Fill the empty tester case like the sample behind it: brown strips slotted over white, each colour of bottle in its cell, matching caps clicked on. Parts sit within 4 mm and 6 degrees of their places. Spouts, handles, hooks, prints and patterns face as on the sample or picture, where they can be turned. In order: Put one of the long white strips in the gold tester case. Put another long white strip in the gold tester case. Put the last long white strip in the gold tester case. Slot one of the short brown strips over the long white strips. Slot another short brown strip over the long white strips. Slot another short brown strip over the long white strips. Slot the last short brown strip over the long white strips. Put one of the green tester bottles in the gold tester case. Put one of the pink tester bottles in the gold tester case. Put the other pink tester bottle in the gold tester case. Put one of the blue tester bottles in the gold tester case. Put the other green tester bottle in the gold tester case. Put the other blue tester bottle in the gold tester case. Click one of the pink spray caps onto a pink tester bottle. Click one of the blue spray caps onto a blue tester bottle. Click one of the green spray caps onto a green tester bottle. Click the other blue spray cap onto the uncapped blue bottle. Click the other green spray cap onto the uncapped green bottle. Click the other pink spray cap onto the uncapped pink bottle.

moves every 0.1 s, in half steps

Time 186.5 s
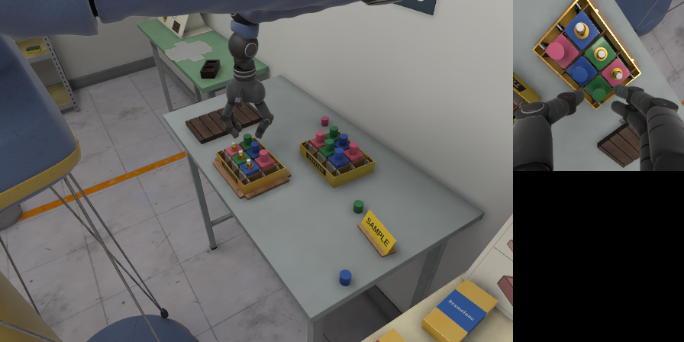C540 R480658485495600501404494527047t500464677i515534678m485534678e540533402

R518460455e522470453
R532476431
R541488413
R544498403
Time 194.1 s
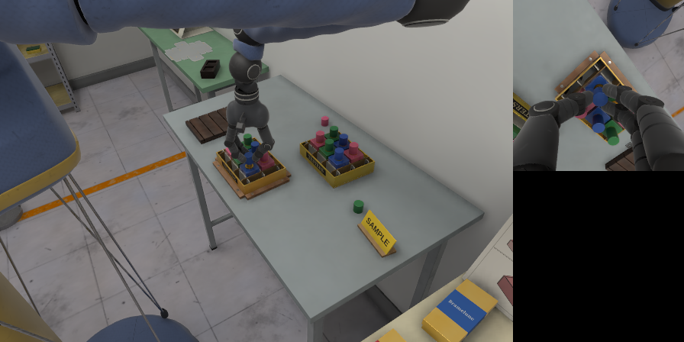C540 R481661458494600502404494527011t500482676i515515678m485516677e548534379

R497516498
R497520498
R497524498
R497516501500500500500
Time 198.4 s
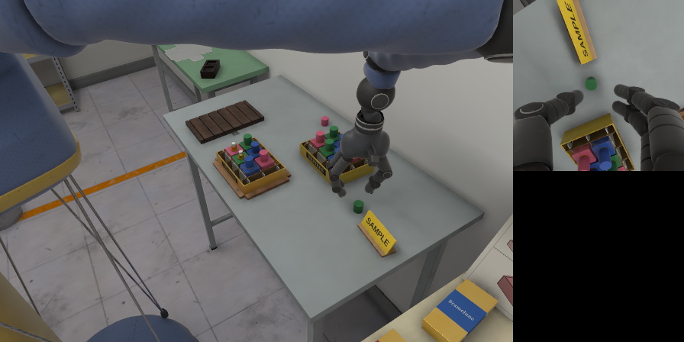C540 R550667424493600500400493503048t500464677i515535678m485535678e550525332

R519500490501498498500
hold
hold
R499514502t500504500i500496500m500496500
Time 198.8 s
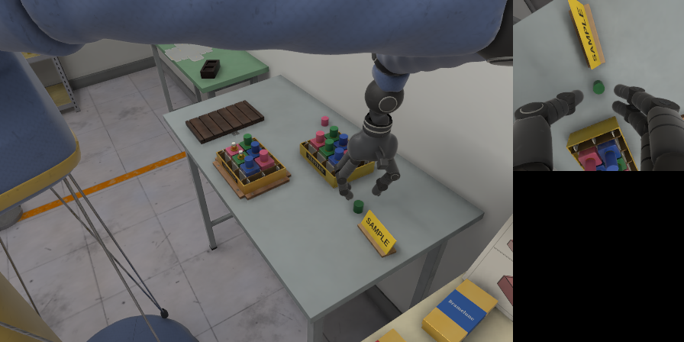C540 R553667423494600500400494502048t500464677i515535678m485535678e550525331

R499532502t500505500i500495500m500495500
R497538501t500505500i500495500
R497532501t500505500i500495500m500495500
R498526499t500505500i500495500m500496500
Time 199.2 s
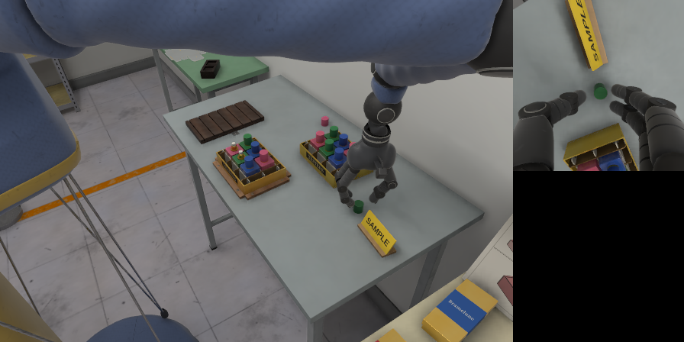C540 R553675423494600500400494502038t500469677i515529678m485530678e550529333

R497520498t500505500i500495500m500496500
R496514500t500505500i500495500m500496500
R497510501t500505500i500495500m500496500
R497506501t500505500i500495500m500496500
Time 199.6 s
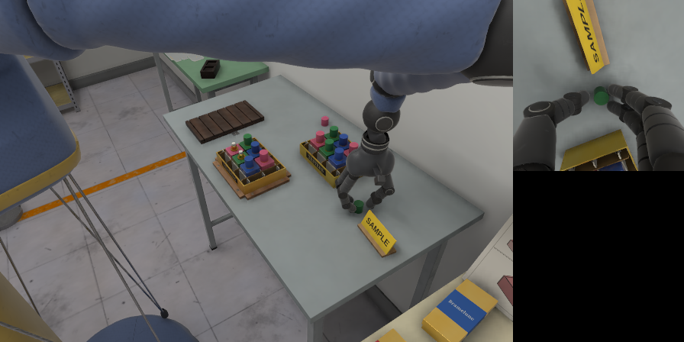C540 R553679423494600500400494502026t500475677i515524678m485525678e550531334

R497500501t500505500i500495500m500496500
Rt500505500i500495500m500496500
Rt500505500i500495500m500496500
Rt500501500i500499500m500496500
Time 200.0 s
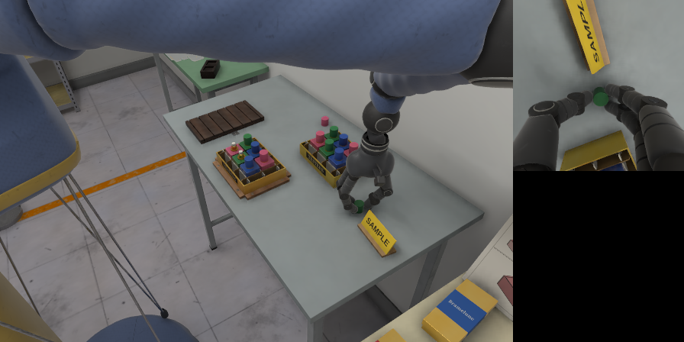C540 R553680423494600500400494502017t500480677i515519678m485521678e550532334

Rt500499500m500496501
R497494501t500506498i500495498m500497499
R494476503t500516494i500488496m500492497e502488501
R484458507498502499500t500517493i500488496m500491496e503480504
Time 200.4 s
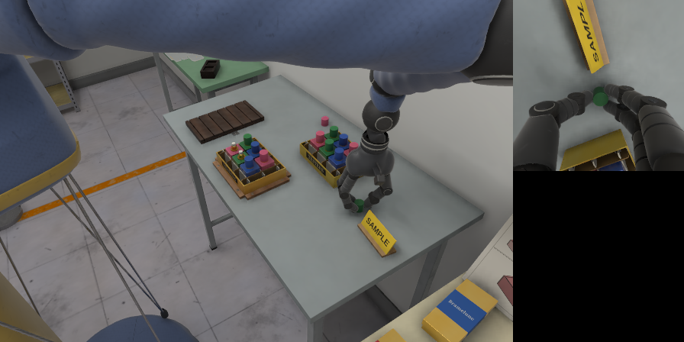C540 R553678423494600500400494502014t500481677i515518678m485519678e550530334

R462450520498504499500t500517493i500487496m500489496e502484508
R438452534500506500500t500517493i500486495m500488495e503486515
R421458543500508500500t500518492i500485494m500487494
R416462549500508500500t500516493i500486495m500488495
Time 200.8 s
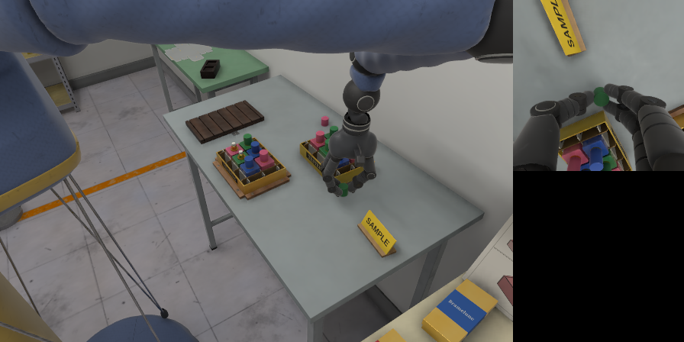C540 R541668430495600501400494506013t500483676i515518678m485518678e551527337

R413468550500508500500
R411472549499508502500e502500554
R411472549499508502500t500517492i500485494m500487495
R409470553500508500500t500520491i500484494m500486495
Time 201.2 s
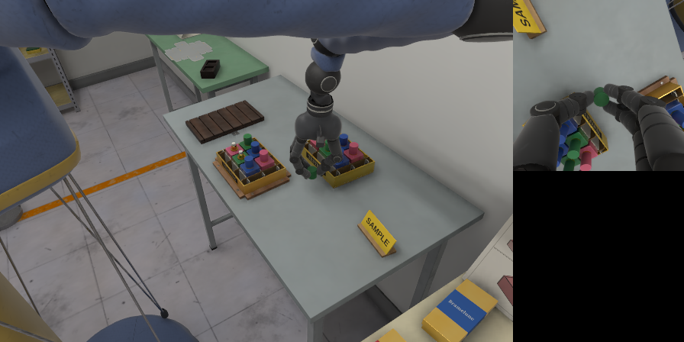C540 R522662442495600501401495513012t500483676i515518678m485518677e551526349

R408470550500508500500t500516493i500486495m500488496
R411470549499508502500t500518492i500484494m500486495e496500569
R411472549499508502500t500517492i500485494m500487495e494500572
R410472551500508500500t500516493i500486495m500488495e493502571
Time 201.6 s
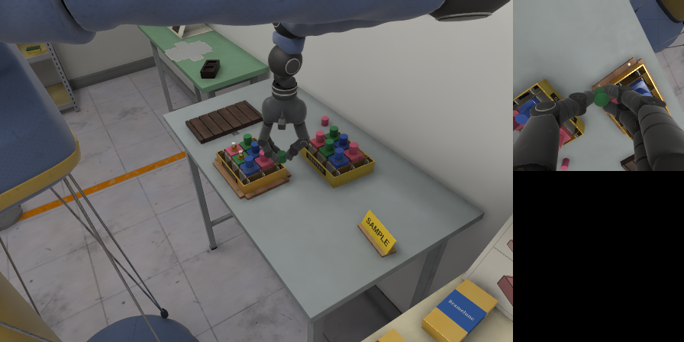C540 R502656453495600501402495519012t500483676i515517678m485518677e551527365

R410472551500508500500e491500575
R410474551499508502500e487502577
R415484547501506503500e483510573
R425494541502506501500e482512565
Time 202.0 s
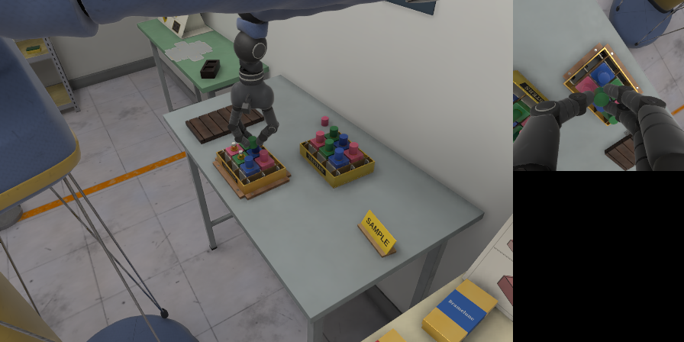C540 R483651464494600501403494525012t500483676i515518678m485518677e547527383

R449512527
R471522516500502500500
R485524506m500488496
R496520500
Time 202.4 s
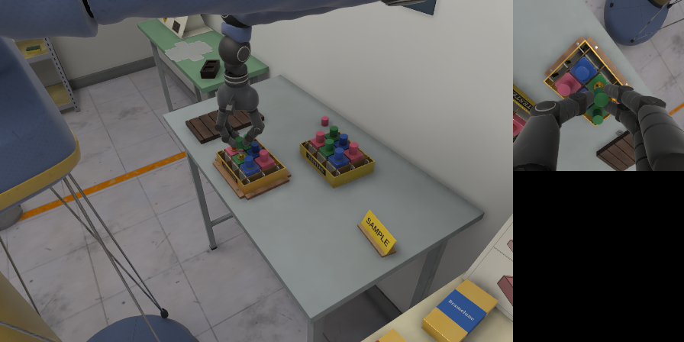C540 R476656468495600501404495527012t500483676i515518678m485518677e545531391

R498510499
hold
hold
R496500503500502500500
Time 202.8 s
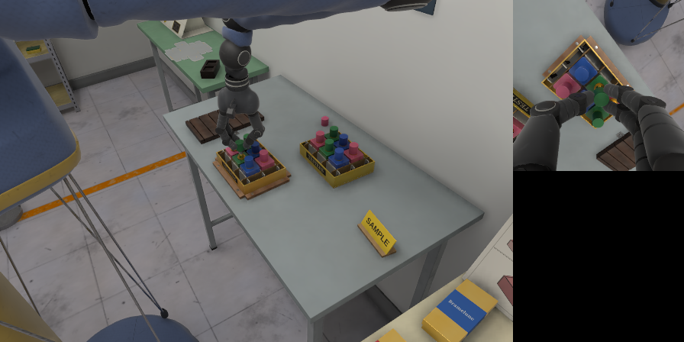C540 R476657468494600502404494527012t500483676i515518678m485519677e545532391

R495504504
R496508503
R497514501
R497516501
